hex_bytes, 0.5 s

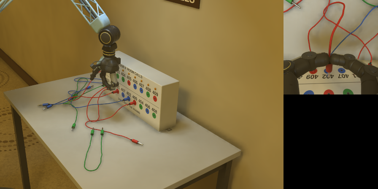R -149 719 1577, -4 100 6, -58 -7 81, 0, tips 0 -15 157, 30 118 162, 0 8 160, -30 118 162. Base. Camera 888, 1 43 90, 100 -3 0

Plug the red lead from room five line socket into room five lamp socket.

7B881E8447F35F5801FFF800800800800800800800800800800800800800800800
